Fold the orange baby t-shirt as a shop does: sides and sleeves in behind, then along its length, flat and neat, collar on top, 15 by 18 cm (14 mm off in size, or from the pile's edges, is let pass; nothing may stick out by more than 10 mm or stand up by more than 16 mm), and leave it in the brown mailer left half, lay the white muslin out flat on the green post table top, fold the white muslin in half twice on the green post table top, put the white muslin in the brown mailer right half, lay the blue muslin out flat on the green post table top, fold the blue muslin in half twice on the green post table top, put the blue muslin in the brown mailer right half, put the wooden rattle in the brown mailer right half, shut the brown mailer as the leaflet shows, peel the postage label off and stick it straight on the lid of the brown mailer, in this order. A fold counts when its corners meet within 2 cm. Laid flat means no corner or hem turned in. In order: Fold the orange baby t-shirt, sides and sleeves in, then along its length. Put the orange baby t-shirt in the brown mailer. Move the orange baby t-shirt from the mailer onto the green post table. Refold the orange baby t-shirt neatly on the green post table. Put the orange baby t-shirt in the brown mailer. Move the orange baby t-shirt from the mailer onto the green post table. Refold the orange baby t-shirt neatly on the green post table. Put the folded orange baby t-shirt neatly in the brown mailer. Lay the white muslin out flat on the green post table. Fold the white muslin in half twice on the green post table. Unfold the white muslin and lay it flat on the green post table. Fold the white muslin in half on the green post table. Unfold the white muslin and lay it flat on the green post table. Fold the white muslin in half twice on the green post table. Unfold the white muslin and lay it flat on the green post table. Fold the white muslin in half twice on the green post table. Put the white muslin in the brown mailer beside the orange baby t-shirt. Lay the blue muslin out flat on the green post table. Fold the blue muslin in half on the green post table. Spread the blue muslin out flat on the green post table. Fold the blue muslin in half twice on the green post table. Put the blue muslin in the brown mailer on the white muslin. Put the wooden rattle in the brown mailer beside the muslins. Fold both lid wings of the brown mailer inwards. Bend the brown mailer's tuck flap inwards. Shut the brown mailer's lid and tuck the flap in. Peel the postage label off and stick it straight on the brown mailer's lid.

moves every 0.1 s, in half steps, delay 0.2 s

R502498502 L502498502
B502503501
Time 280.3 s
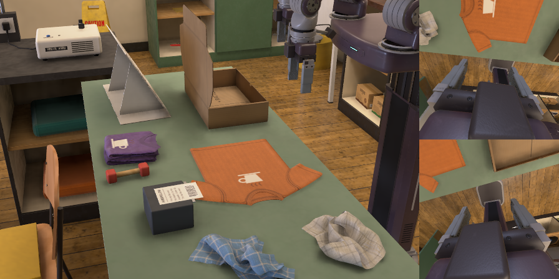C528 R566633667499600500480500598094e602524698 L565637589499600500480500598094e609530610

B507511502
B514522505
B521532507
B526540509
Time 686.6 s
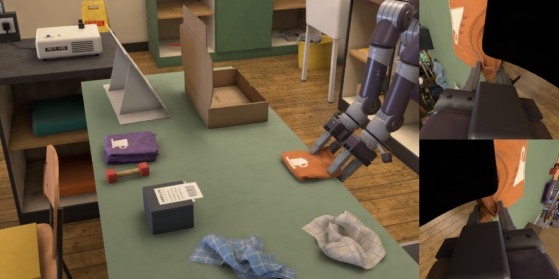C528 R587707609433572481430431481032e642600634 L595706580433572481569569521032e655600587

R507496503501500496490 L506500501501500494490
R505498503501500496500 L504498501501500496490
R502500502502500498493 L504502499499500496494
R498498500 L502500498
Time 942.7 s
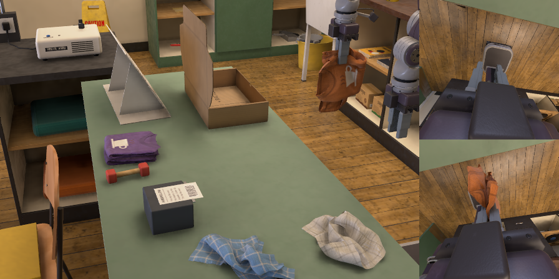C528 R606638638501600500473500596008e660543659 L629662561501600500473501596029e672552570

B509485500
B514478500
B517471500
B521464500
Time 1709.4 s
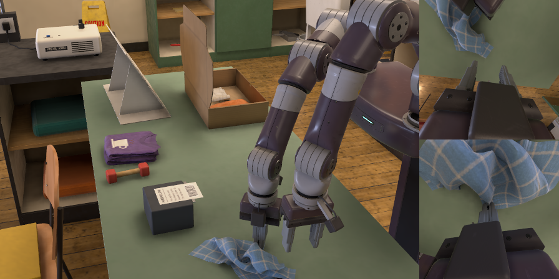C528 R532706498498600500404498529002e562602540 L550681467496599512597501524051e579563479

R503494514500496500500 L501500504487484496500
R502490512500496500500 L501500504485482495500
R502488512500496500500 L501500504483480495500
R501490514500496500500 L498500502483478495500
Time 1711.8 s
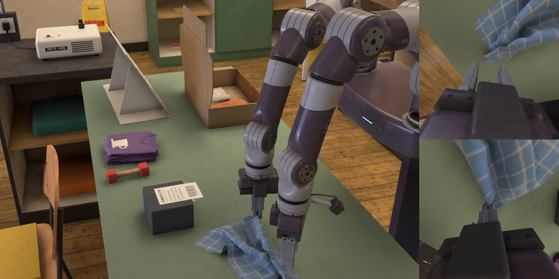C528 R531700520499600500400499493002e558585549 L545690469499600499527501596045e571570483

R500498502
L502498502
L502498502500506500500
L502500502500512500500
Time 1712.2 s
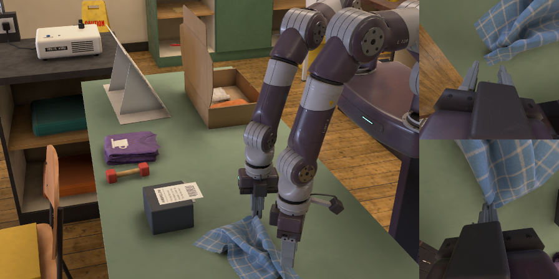C528 R531700520499600501400499493002e558585549 L544691469499600499527501596045e571570483

L500500500498516500500
L500500500498520500500
L502500502498524502500
L502500500498528502500
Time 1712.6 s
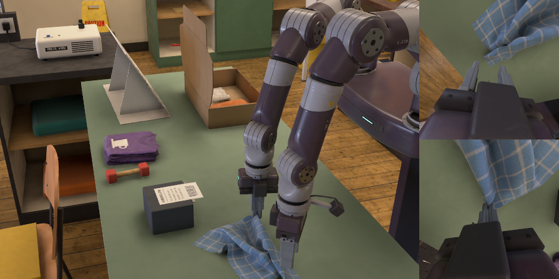C528 R531700520499600501400499493002e558585549 L544691468499600499536502593045e571571483

L500500500498528500500
L500502500498528500497
L500502500498528502497
L500500500498528502500
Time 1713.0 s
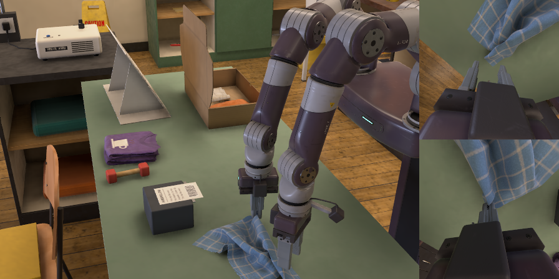C528 R531700520499600501400499493002e558585549 L544691468498600498555503583044e571571482

L502500500498528500500
L502500500498526500500
L500502500498526502500
L500504500498528502500
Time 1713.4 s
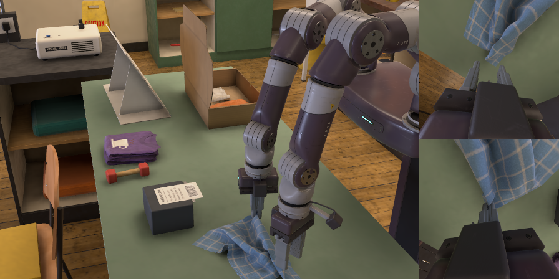C528 R531700520499600501400499493002e558585549 L544692467496600497572504569042e571571482

L502504500498528500500
L502504500498528500500
L500504500498528502500
L500508500498526502500
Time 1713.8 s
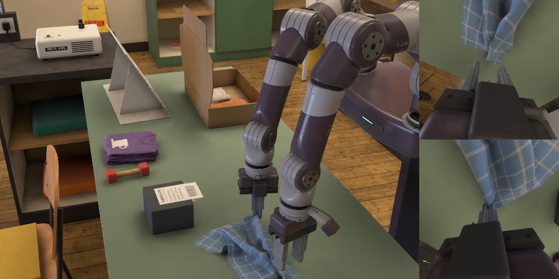C528 R531700520499600501400499493002e558585549 L544693467495600497585506552042e571572481

L502522500498524500500
L502532500498520500500
L502534500498514502500
L502530502
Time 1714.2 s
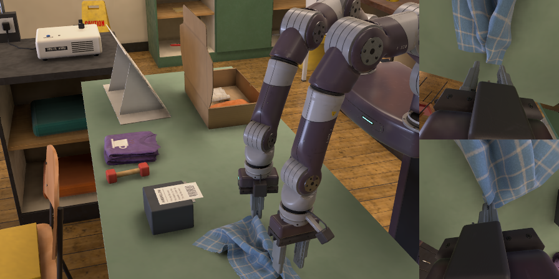C528 R531700520499600501400499493002e558585549 L544698466494600497594507535042e570577480

L503524504500502500500
L503518504
hold
hold
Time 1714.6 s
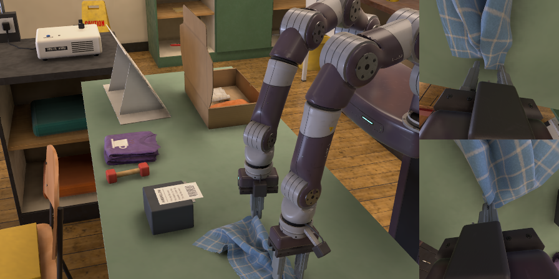C528 R531700520499600501400499493002e558585549 L544704466494600498595507530042e568582479

L500498502
hold
hold
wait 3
L503500504
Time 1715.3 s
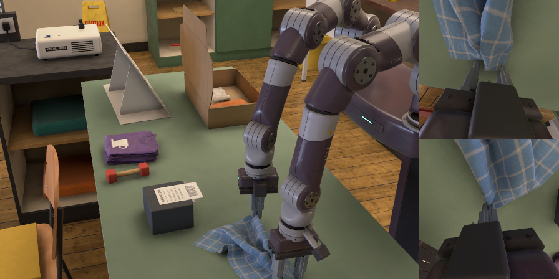C528 R531700520499600501400499493002e558585549 L544705466493600497595507530042e568582479

L503502504
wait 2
L503502504
L503502504500500502496
L505502503
L505502503498500500496
L507502505
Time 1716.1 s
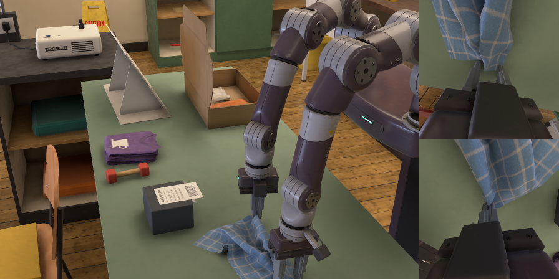C528 R531700520499600501400499493002e558586549 L544705467493600498595508530038e568583479

L507502505500500500496
L507504503
L507504503500500500496
L507502505
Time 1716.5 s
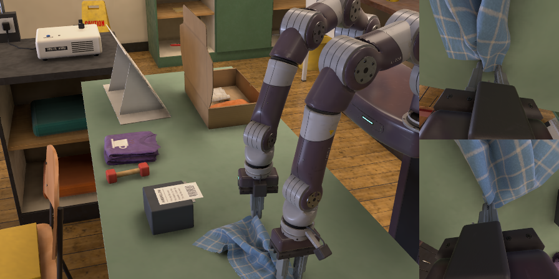C528 R531700520499600501400499493002e558586549 L545705467493600497595507530030e568582479

L507502503498500500496
L507502503
L507504505500500502496
hold
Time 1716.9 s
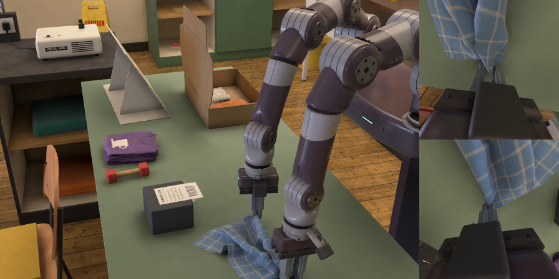C528 R531700520499600501400499493002e558586549 L546705467493600497595507530021e568582479

L507502503500500498497
L509502504501502496500
L507504505501500496496
L507504503
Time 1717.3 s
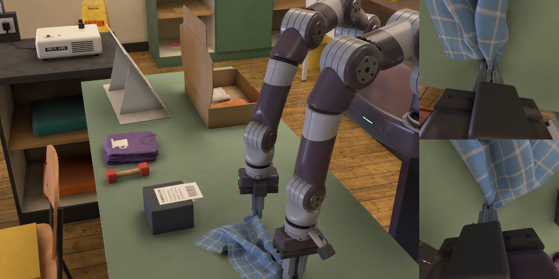C528 R531700520499600501400499493002e558586549 L547705467494600498595506530014e569582479

L507502505500500498494
L509502504500502500494
L509502504500500500495
hold
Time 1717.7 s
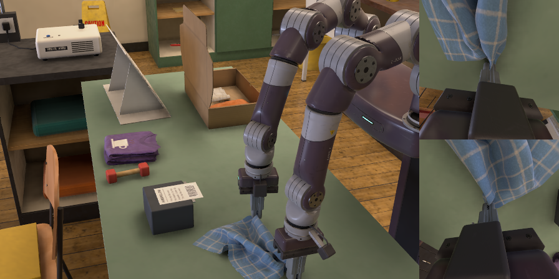C528 R531700520499600501400499493002e558586549 L548706468495600498595505530003e568582479

L505504503
hold
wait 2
R501490504500494500500 L503492504500502500500
R501480508500490500500 L503478506500504498500
